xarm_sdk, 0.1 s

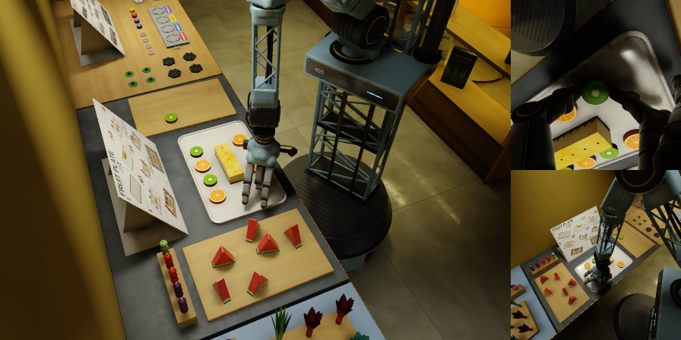R 497 -39 39, 0 1 -100, 92 40 1, 42, tips 0 -34 176, 30 113 165, 0 31 178, -30 113 166. Base. Camera 1249 511 1129, -52 -41 -75, -62 79 0
arm.set_servo_cartesian([497.4, -39.3, 38.6, 179.6, -0.2, 113.3])
arm.set_gripper_position(234)
arm.move_thumb(0.0, -34.4, 175.8)
arm.move_index(30.3, 112.8, 165.3)
arm.move_middle(0.0, 30.9, 177.8)
arm.move_ring(-30.3, 112.9, 165.8)
base.move(0.0, 0.0, 0.0)

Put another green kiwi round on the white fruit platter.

arm.set_servo_cartesian([496.7, -40.4, 31.2, 179.2, 0.0, 113.2])
arm.set_gripper_position(151)
arm.move_thumb(0.0, -32.4, 175.5)
arm.move_index(30.3, 112.9, 165.3)
arm.move_middle(0.0, 27.6, 177.1)
arm.move_ring(-30.3, 113.0, 165.7)
base.move(0.1, 0.0, 0.0)
